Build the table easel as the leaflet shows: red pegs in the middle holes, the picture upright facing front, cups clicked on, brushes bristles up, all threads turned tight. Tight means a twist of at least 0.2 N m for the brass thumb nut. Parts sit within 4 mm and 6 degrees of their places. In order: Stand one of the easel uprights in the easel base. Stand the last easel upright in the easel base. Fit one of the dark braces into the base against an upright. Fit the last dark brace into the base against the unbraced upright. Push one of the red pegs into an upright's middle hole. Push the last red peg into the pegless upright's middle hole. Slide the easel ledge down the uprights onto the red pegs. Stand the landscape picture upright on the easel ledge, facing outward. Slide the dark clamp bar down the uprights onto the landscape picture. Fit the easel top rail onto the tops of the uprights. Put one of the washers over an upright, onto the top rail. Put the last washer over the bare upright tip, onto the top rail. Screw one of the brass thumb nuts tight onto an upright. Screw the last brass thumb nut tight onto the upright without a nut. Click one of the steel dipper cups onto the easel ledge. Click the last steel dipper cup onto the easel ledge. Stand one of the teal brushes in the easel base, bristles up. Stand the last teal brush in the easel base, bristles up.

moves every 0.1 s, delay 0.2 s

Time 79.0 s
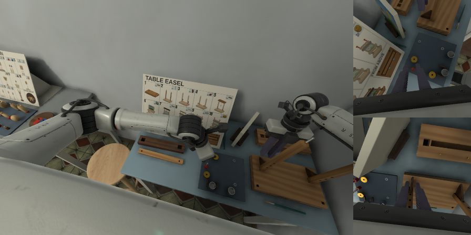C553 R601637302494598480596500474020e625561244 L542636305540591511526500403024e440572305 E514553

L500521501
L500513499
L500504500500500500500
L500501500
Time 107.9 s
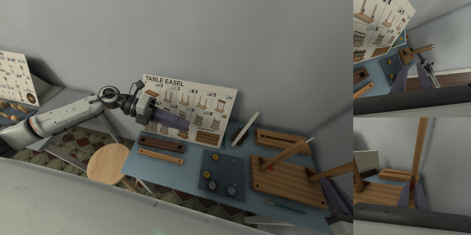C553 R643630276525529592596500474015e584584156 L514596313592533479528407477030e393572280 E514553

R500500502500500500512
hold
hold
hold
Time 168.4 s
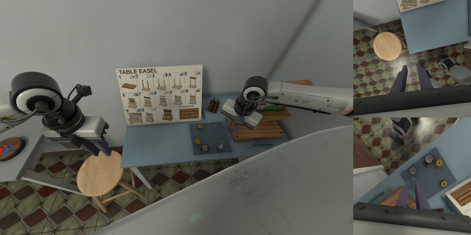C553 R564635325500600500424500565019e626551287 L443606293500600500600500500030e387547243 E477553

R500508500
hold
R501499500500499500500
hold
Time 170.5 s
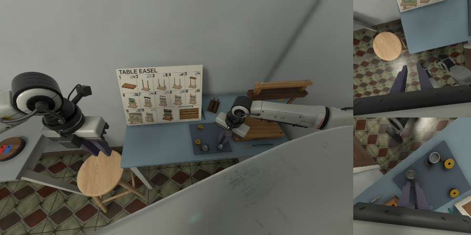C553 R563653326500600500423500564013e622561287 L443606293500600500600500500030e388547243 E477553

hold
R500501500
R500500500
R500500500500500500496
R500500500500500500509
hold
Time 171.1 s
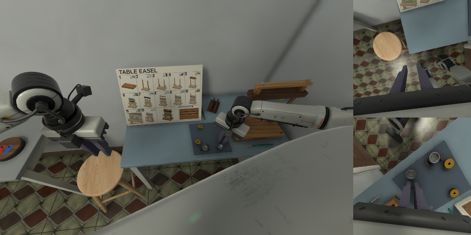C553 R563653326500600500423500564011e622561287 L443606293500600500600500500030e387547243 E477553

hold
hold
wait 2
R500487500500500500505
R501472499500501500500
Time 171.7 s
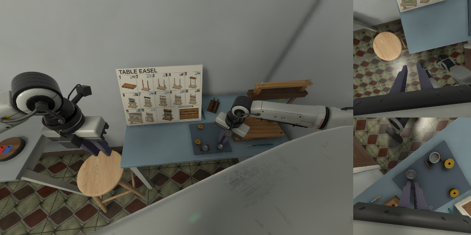C553 R563653326500600500423500564011e622561287 L443606293500600500600500500030e387547243 E477553

R511463496500502500500
R521460493500503500500
R530460491499504500500
R535461492499504500500
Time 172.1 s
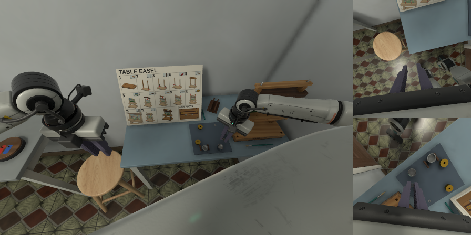C553 R565642325500600501424500566011e626554286 L443606293500600500600500500030e388547243 E477553

R538462494499503500500
R539463496499503500500
R540464499500503500500e502444472
R540463502500503500500
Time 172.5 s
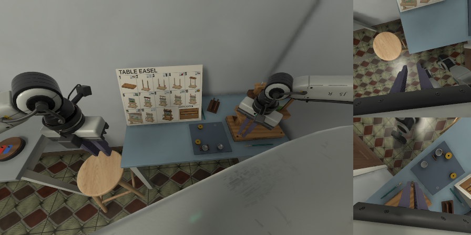C553 R580625322500600501428500570011e633526279 L443606293500600500600500500030e387547243 E477553

R540463505499503500500
R540464508499502500500
R538465513500502500500
R537465516500503499500
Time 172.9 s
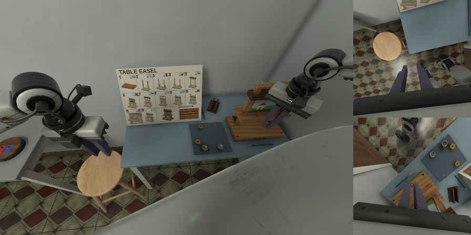C553 R598608323500600500432499573011e633505266 L443606293500600500600500500030e387547243 E477553

R536465520499503499500
R535466523500503499500
R533468527500503499500
R531468531500503499500
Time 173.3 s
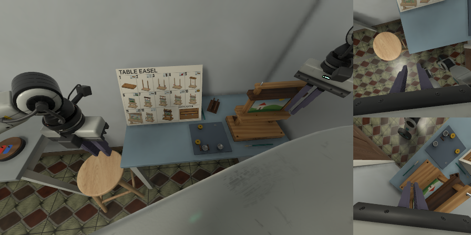C553 R614592330500600500434500575011e632500261 L443606293500600500600500500030e387547243 E477553

R530470535500503499500
R527474537500503499500
R521485532500504499500
R515496526501505499500
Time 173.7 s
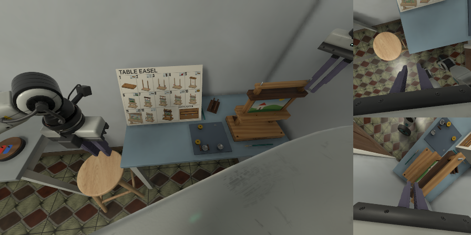C553 R628577343500600500438500578011e632505268 L443606293500600500600500500030e387547243 E477553

R511501520501504499500
R506501511
R501500504
hold
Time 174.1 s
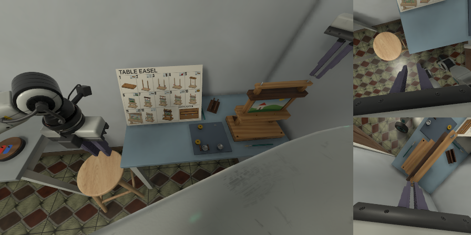C553 R635573353500600500442500582011e630511280 L443606293500600500600500500030e387547243 E477553

hold
R497504499
R494508497
R495508498
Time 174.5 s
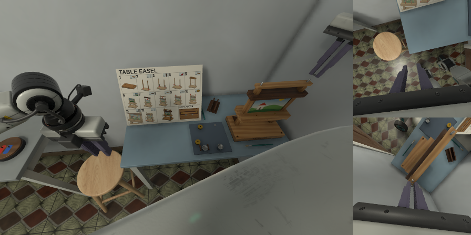C553 R636573355500600500443500582011e629510281 L443606293500600500600500500030e387547243 E477553

R498506499
R500505499
R500505500
hold
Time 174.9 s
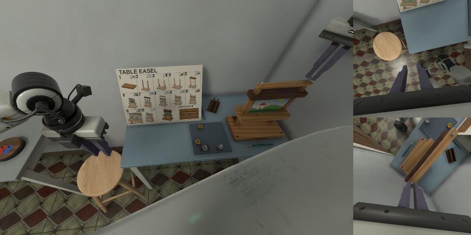C553 R634577355500600500443500582011e630512279 L443606293500600500600500500030e387547243 E477553

hold
hold
R500506500500500500490
R500510500500500500510e503510498
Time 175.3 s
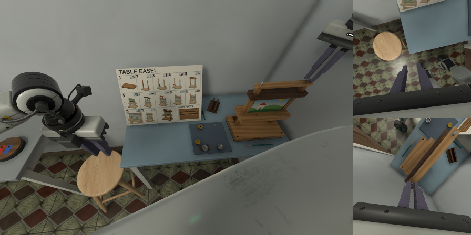C553 R634578355500600500443500582011e630513279 L443606293500600500600500500030e387547243 E477553

R500508500500500501508e502507499
Re500501499
hold
hold
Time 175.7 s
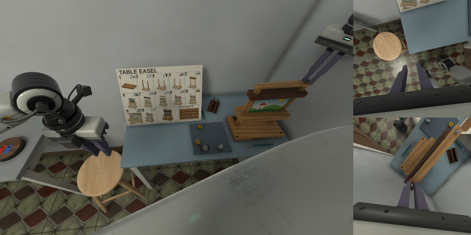C553 R634581355500600500443500582021e631515279 L443606293500600500600500500030e387547243 E477553

hold
hold
hold
R500498500
R500487500
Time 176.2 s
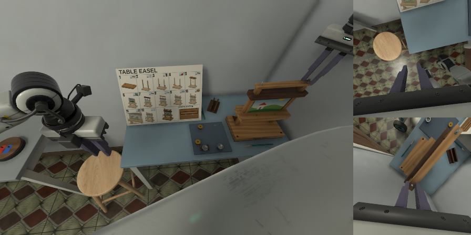C553 R634581354500600500443500582019e631515279 L443606293500600500600500500030e387547243 E477553

R498477498500499500500
R490481489501495499500e502485487
R481491478501491499500e505482477
R474503471500491500500
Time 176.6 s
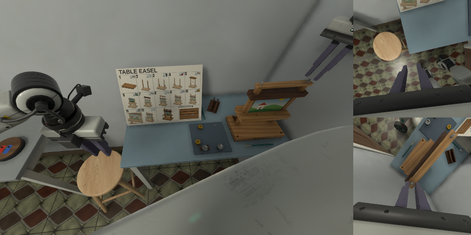C553 R633574354500600500442500581019e631512279 L443606293500600500600500500030e387547243 E477553

R468515469499492501500
R463523470499493501500
R462526472499494500500
R461527475499495501500
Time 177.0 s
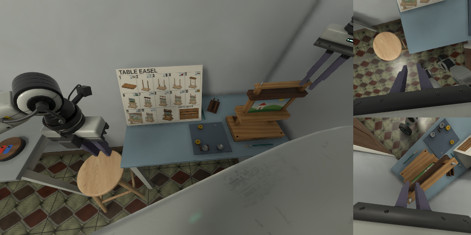C553 R621578341501600501431500573019e633506268 L443606293500600500600500500030e387547243 E477553

R460527479499495501500
R458528483500494501500
R457529484500495501500
R457529487500495500500
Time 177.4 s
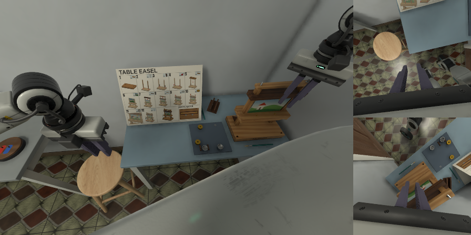C553 R603590331501600501425500567019e633503264 L443606293500600500600500500030e387547243 E477553

R457528490500495500500
R456528493499495501500
R455528496500495501500
R455529498500495501500
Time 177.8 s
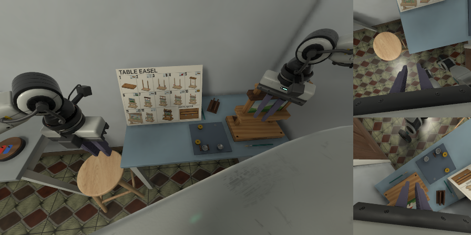C553 R584603325501600500420501560019e633511272 L443606293500600500600500500030e388547243 E477553

R455528500500495500500e483580527
R455527504500495500500e472574526
R454527506501495500500
R454527506500494500500
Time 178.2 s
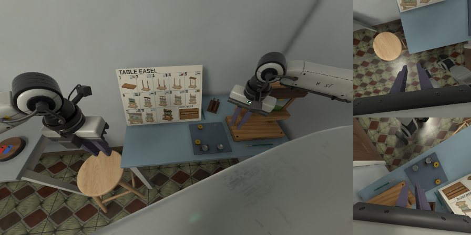C553 R563615325500600500416500554019e629543285 L443606293500600500600500500030e387547243 E477553

R454525509500493500500
R459522510501492500500
R466519509501491501500
R478512507501493501500
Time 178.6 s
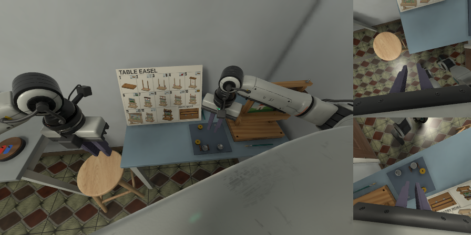C553 R546626328501600499412501547019e612567295 L443606293500600500600500500030e387547243 E477553

R491504503
hold
hold
R500500500500500500500
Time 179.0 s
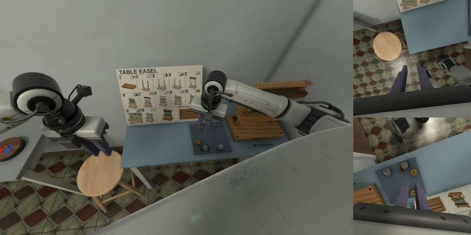C553 R536631331500600500408500539019e603573299 L443606293500600500600500500030e388547243 E477553

B500500495
B502500481
R501500500 B503500464
L501500501 B504500449
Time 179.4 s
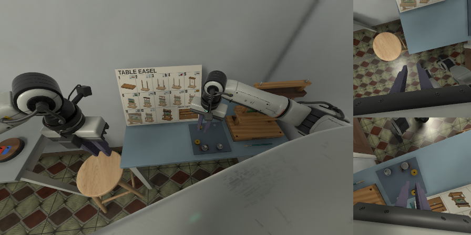C553 R536631331500600501408500539019e602573300 L443606293500600500600500500030e387547242 E477553

R501501500 L501500501 B504500440
B505500438
R501500500 B505499442
L500500500 B504499452
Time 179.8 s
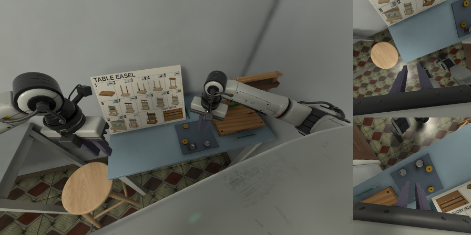C553 R536631331500600501408500539019e601573301 L443606293500600500600500500030e387547240 E477553

B502500466
R499500499 B501500483
R498499499 L499500499
hold
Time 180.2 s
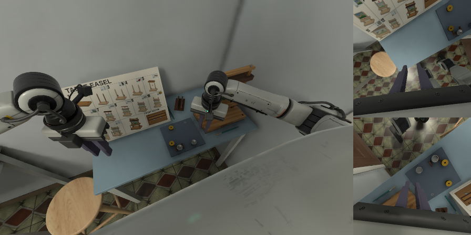C553 R536631331500600500408500539019e603572299 L443606293500600500600500500030e387547242 E477553

hold
hold
hold
R492497511
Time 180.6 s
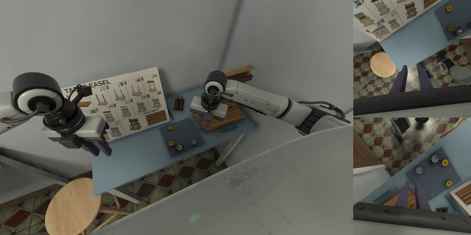C553 R536631331500600501408500539019e603573299 L443606293500600500600500500030e388547243 E477553

R483495524
R476502533
R473513538
R473521539
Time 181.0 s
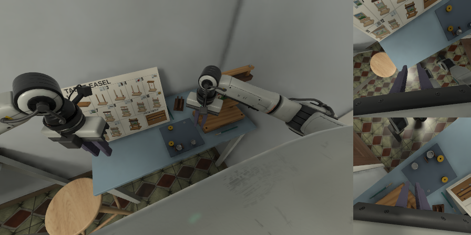C553 R531630338500600500408500539019e598573302 L443606293500600500600500500030e388547243 E477553

R474525536
R480529527
R488530518
R495519509
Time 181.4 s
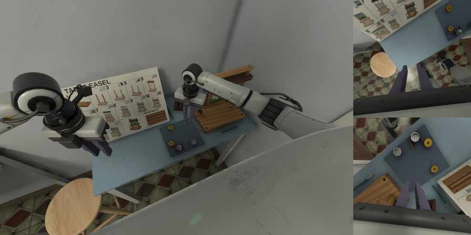C553 R519640354501600499408501539019e581575309 L443606293500600500600500500030e388547243 E477553

R499506503
hold
hold
R499508500
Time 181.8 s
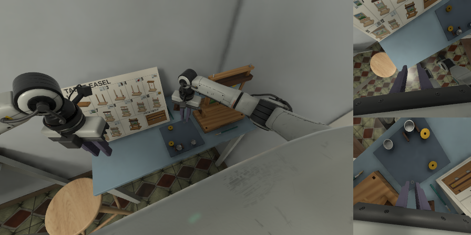C553 R517646357500600500408500539019e575576310 L443606293500600500600500500030e388547243 E477553

R498516500500500501500e496508495
R499518500
R500515501
R500508500
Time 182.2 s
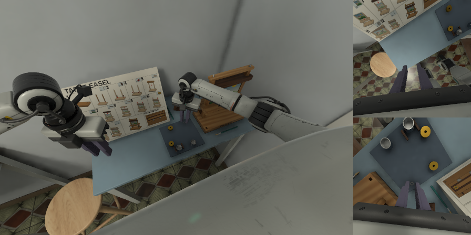C553 R517651357500600500408500539019e574577309 L443606293500600500600500500030e388547243 E477553

hold
R500503499500500500497
hold
R500503499500500500496
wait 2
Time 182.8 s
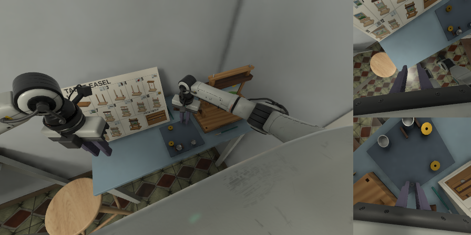C553 R517653358500600501408500539019e573578308 L443606293500600500600500500030e388547243 E477553

hold
R499503500500500500497
hold
R500503499500500500497
hold
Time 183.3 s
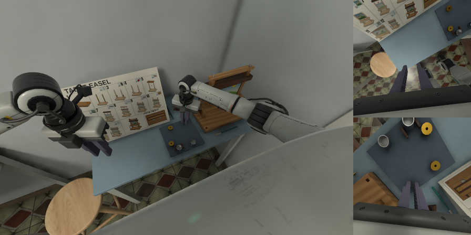C553 R517653358500600500408500539012e573578309 L443606293500600500600500500030e387547243 E477553

hold
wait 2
R501502499500500500496
R501502499500500500509
hold
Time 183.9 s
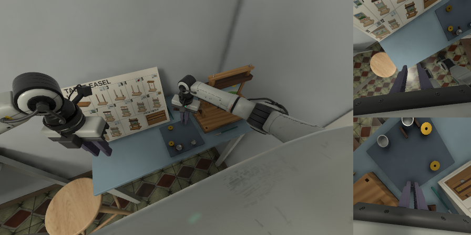C553 R517653358500600501408500539011e573578308 L443606293500600500600500500030e388547243 E477553

hold
hold
hold
hold
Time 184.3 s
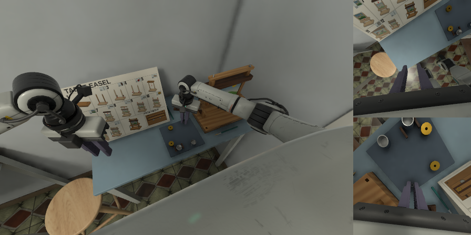C553 R516653358500600501408499538011e573578308 L443606293500600500600500500030e388547243 E477553

R501489499500500500505
R501474499
R499461500
R500454500
R500450499
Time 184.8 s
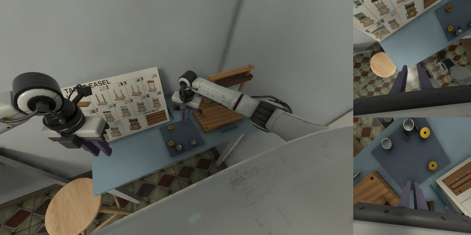C553 R517646357500600501408499538011e575577309 L443606293500600500600500500030e388547243 E477553

R500448499e501485509
R500447499499498500500e502480511
R501447499500497501500e508469514
R504447500500494503500e516462513
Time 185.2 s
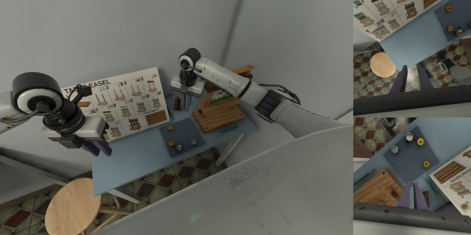C553 R516623357499600501408499538011e577570313 L443606293500600500600500500030e388547243 E477553

R506448500500491504500e519458511
R511449502500490505500e522461506
R516451504501489505500e522465502
R522454507501490503500e522466499
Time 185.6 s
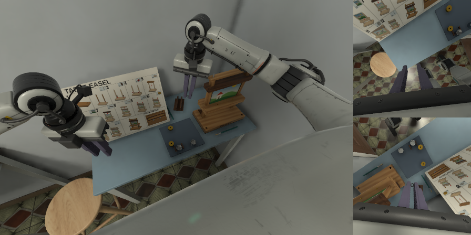C553 R519599357495600503404494528011e583554318 L443606293500600500600500500030e388547243 E477553

R528458509500491502500e520468497
R534462512500494500500e517471496
R537469514500496497500e514471496
R534485513499499493500e506477498 Le500500500
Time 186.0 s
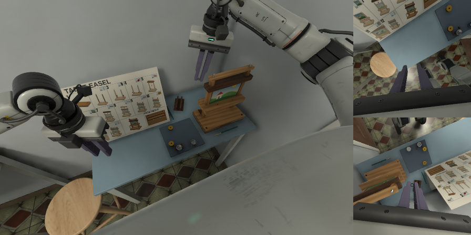C553 R530579360489599503402489513011e593539318 L443606293500600500600500500030e388547243 E477553

R528498511498502491500e499485500
R516503507499502493500e499493500
hold
hold
